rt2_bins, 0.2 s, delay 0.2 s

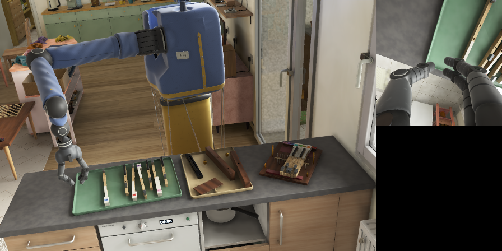R 649 -706 145, -1 4 -100, -22 98 4, 19, tips 0 -22 176, 15 20 178, -15 20 178. Base. Camera 2228 -510 1131, -87 19 -45, 25 97 -8

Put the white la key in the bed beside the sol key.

0 126 130 130 128 128 128 223 128 128 128 128 128 128 128 128 128 118 167 118
